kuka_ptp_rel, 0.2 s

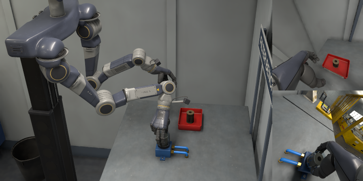R joints -39 42 14 48 -40 -111 123, 488 -63 939, 1 0 -100, -17 -98 0, 50, tips 14 13 124, 24 78 125, 6 78 126, -10 43 56, -22 42 51. L joints -10 3 7 116 -19 -80 58, 470 231 1036, 28 -23 -93, -63 -78 0, 65, tips 15 -7 125, 24 -86 126, 6 -87 126, -10 -41 65, -22 -39 60. Torso joints 746. Base. Camera 700 -1375 2014, -21 83 -52, 98 21 -5

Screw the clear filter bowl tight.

R: PTP_REL {A1 3.68, A2 8.66, A3 7.58, A4 -13.89, A5 2.41, A6 -2.08, A7 21.01}
R: GRIP(34.9)
R: SET_thumb({thumb_x 0.1, thumb_y 3.0, thumb_z -1.1})
R: SET_index({index_x 0.0, index_y -1.6, index_z -0.5})
R: SET_middle({middle_x 0.0, middle_y -1.0, middle_z -0.5})
L: GRIP(65.4)
